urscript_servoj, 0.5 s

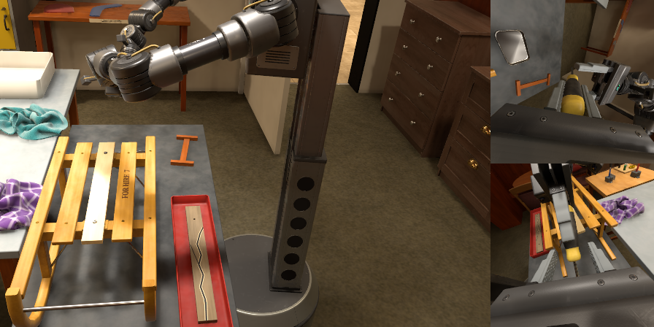R joints 77 34 -108 91 -14 22 -119, 541 -48 1058, 0 86 -51, 100 0 0, 59. L joints 70 27 -90 90 -34 12 -31, 541 -14 1069, -1 -82 -57, 0 -57 82, 29. Torso joints 915. Base. Camera 177 1481 1744, -4 -84 -54, -100 0 8
servoj([1.3441, 0.6003, -1.8933, 1.5907, -0.2409, 0.3838, -2.0764]) # right
rq_move(118) # right
servoj([1.2303, 0.4750, -1.5705, 1.5660, -0.5853, 0.2173, -0.5436]) # left
rq_move(188) # left
set_torso([0.915])
set_base([0.000, 0.000, 0.0000])

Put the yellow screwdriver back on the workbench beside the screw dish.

servoj([1.3384, 0.5931, -1.8922, 1.5858, -0.2383, 0.3779, -2.0774]) # right
rq_move(210) # right
servoj([1.2297, 0.4755, -1.5702, 1.5662, -0.5844, 0.2181, -0.5440]) # left
rq_move(254) # left
set_base([0.000, 0.000, 0.0001])
